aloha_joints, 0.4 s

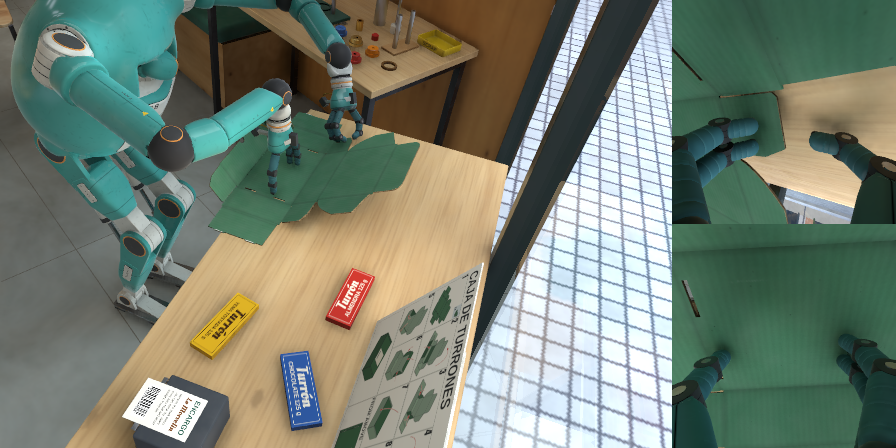R joints 96 41 -67 96 73 -89 -14, 520 -41 19, 11 1 -99, 2 100 1, 111, tips 0 -65 145, 12 63 147, -12 63 146. L joints 84 66 -65 92 86 -47 -68, 629 173 19, 36 -43 -83, 41 87 -27, 46, tips 0 32 130, 12 -31 131, -12 -31 131. Torso joints 395. Base. Camera 932 -1085 959, -17 69 -70, 94 33 10
[1.470, 1.160, -1.131, 1.601, 1.504, -0.822, -1.192, 0.37, 0.000, 0.032, 0.130, 0.012, -0.031, 0.131, -0.012, -0.031, 0.131, 1.671, 0.712, -1.161, 1.677, 1.266, -1.561, -0.251, 0.88, 0.000, -0.065, 0.145, 0.012, 0.063, 0.147, -0.012, 0.063, 0.146, 0.395, 0.000, 0.000, 0.000]

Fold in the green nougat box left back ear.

[1.480, 1.144, -1.136, 1.604, 1.479, -0.824, -1.158, 0.36, 0.000, 0.032, 0.130, 0.012, -0.032, 0.131, -0.012, -0.032, 0.131, 1.662, 0.697, -1.185, 1.667, 1.250, -1.563, -0.247, 0.76, 0.000, -0.060, 0.146, 0.012, 0.056, 0.148, -0.012, 0.063, 0.147, 0.394, 0.000, 0.000, 0.000]
